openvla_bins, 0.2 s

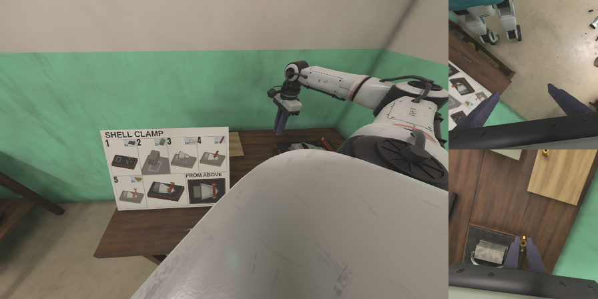R 249 -87 701, 0 71 70, -22 -68 70, 17. L -425 175 181, 0 72 70, -62 55 -57, 128. Base. Head -52 44. Camera 559, 0 -72 -69

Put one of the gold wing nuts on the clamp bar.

166 126 121 127 154 155 0 128 128 128 128 128 128 255 128 128 128 128 128
